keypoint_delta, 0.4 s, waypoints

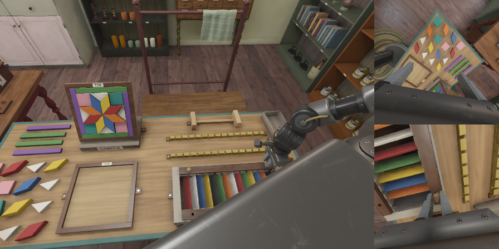R 368 714 347, 1 100 2, -8 -2 100, 17. L -683 374 208, 1 100 -1, -56 1 83, 110. Camera 805, 2 80 60, 100 -3 0

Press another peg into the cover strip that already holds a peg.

R503527503498500513501501479 L502502505499500499499499499
